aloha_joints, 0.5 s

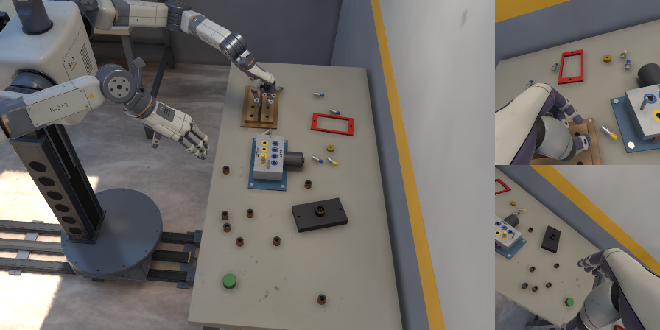R joints -8 122 26 116 102 -60 42, 488 -319 372, 0 0 -100, 100 0 0, 96, tips 15 -12 123, 21 106 124, 4 106 125, -13 107 122, -28 104 102. L joints 64 36 -65 89 48 -67 70, 667 132 109, 1 -36 -93, -97 -23 8, 6, tips 15 -32 124, 16 -63 125, 6 -43 74, -10 -41 65, -21 -39 59. Torso joints 720. Base. Camera 704 -996 1144, -5 63 -77, 100 8 0
[1.117, 0.631, -1.126, 1.558, 0.841, -1.169, 1.229, 0.07, 0.015, -0.032, 0.124, 0.016, -0.063, 0.125, 0.006, -0.043, 0.074, -0.010, -0.041, 0.065, -0.021, -0.039, 0.059, -0.135, 2.134, 0.461, 2.019, 1.785, -1.056, 0.729, 1.00, 0.015, -0.012, 0.123, 0.021, 0.106, 0.124, 0.004, 0.106, 0.125, -0.013, 0.107, 0.122, -0.028, 0.104, 0.102, 0.720, 0.000, 0.000, 0.000]

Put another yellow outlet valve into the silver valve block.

[1.105, 0.788, -1.162, 1.576, 0.756, -1.269, 1.290, 0.07, 0.016, -0.032, 0.124, 0.015, -0.063, 0.126, 0.006, -0.043, 0.074, -0.010, -0.040, 0.066, -0.021, -0.039, 0.059, -0.136, 2.134, 0.460, 2.020, 1.784, -1.055, 0.730, 1.00, 0.015, -0.012, 0.123, 0.021, 0.106, 0.124, 0.004, 0.106, 0.125, -0.013, 0.107, 0.122, -0.028, 0.104, 0.102, 0.721, 0.000, 0.000, 0.000]
